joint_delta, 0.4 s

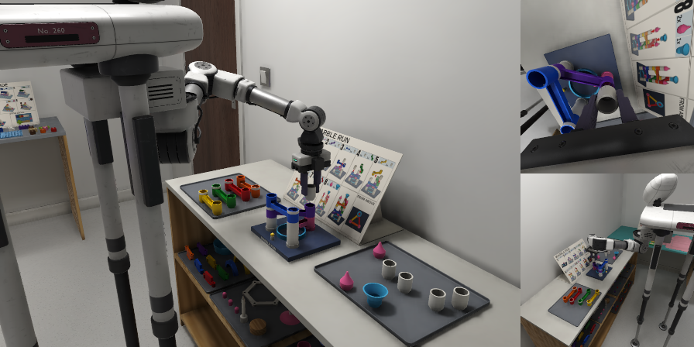R joints -55 106 101 118 81 73 -143, 670 -18 152, 0 0 -100, 99 -13 0, 33. Torso joints 662. Base. Camera -147 -910 662, 54 76 -35, 81 -58 -2

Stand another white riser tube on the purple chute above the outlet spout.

R507486524498523486494495 B500500500
